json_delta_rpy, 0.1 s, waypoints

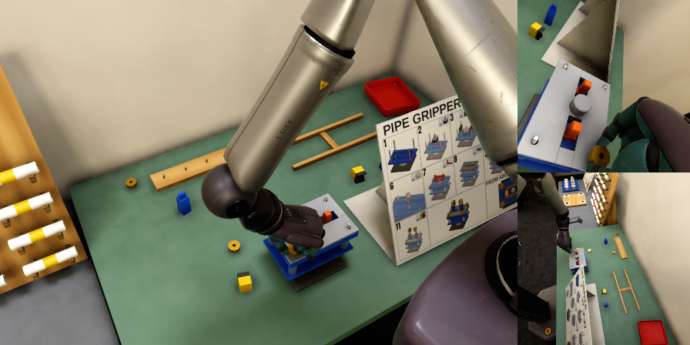R 374 100 128, 1 0 -100, -41 -91 0, 9, tips 17 30 124, 17 62 124, 7 45 63, -10 42 56, -22 42 51. Camera 64 433 807, 53 -43 -73, -63 -78 0

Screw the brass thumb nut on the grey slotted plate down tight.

{"arm": {"position": {"x": 0.6, "y": 1.3, "z": 0.7}, "rotation": {"roll": 0.3, "pitch": 0.7, "yaw": -40.1}, "grip": 0.00, "thumb": {"thumb_x": -0.9, "thumb_y": -0.8, "thumb_z": 0.0}, "index": {"index_x": 0.8, "index_y": 0.1, "index_z": -0.1}, "middle": {"middle_x": 0.0, "middle_y": 0.1, "middle_z": 0.0}, "ring": {"ring_x": 0.5, "ring_y": -0.8, "ring_z": 1.0}, "little": {"little_x": 0.4, "little_y": 0.0, "little_z": -0.2}}}
